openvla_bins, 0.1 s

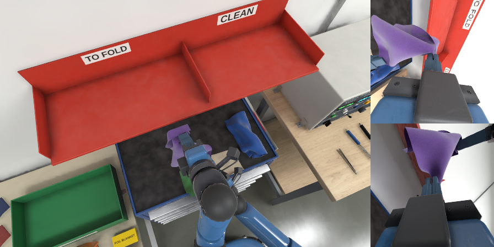R 72 121 782, -53 -82 -22, 32 4 -94, 5. L -1 44 634, -32 -53 79, -19 -78 -60, 2. Base. Camera 991, -2 -44 -90

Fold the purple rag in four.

131 123 125 123 138 122 8 122 132 129 128 128 128 4 128 128 128
